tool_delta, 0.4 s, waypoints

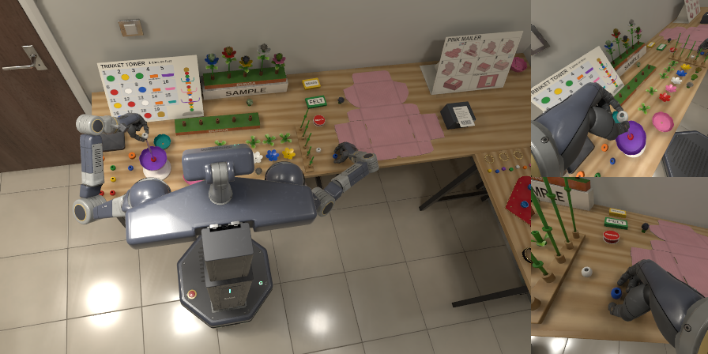R 477 1670 860, -42 91 3, 8 0 100, 24, tips 15 19 124, 15 74 125, 6 43 74, -10 40 66, -21 39 60. L -348 1378 769, 39 91 -14, -34 0 -94, 10, tips 16 -28 124, 15 -62 125, 7 -43 68, -10 -42 60, -21 -41 54. Base. Camera 1685, 8 91 40, 100 -8 0

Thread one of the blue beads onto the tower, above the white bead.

R500500501500500500501t500500500i499501500m500500500r500500500l500500500 L494500512500500500490t500495499i500504499m500500500r500500500l500500500
